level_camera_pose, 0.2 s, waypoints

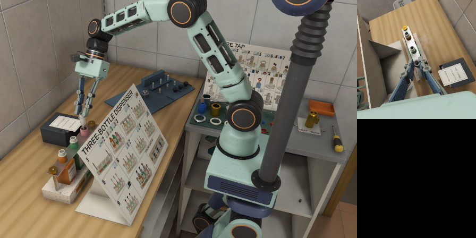R -294 646 952, -19 85 -50, -93 0 36, 17. Base. Camera 1722, 4 57 82, 100 -7 0
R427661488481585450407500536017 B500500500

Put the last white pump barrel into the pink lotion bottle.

R427664488481585450407500537000
